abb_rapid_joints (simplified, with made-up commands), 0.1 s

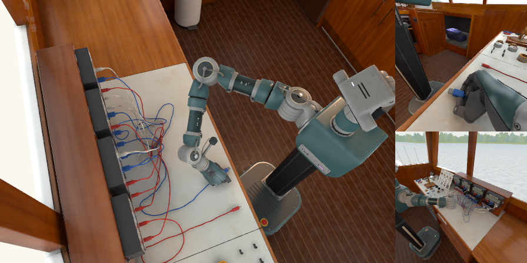R joints 87 67 -118 107 -45 63 118, 317 -184 817, -52 5 -85, 4 100 3, 5, tips 19 32 106, 18 60 108, 6 43 74, -10 40 66, -22 39 59. Torso joints 647. Base. Camera 740 -6 1985, -35 -31 -89, -77 64 8
MoveAbsJ [87.4,66.9,-118.3,106.8,-45.4,63.2,118.1], v10, fine, tool0;
g_MoveTo 4.9;
Set_thumb [18.5,31.8,106.5];
Set_index [18.3,60.4,108.2];
Set_middle [6.2,43.2,74.2];
Set_ring [-10.2,40.1,66.2];
Set_little [-21.9,39.5,59.0];
Set_torso [647.2];
Set_base [0.0,0.0,0.0];

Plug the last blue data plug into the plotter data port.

MoveAbsJ [87.3,66.9,-118.3,106.8,-45.3,63.2,118.0], v10, fine, tool0;
g_MoveTo 5.2;
Set_thumb [17.5,31.5,106.4];
Set_index [18.3,57.4,106.7];
Set_middle [6.2,43.9,73.9];
Set_ring [-10.4,40.3,65.8];
Set_little [-21.3,39.7,58.3];
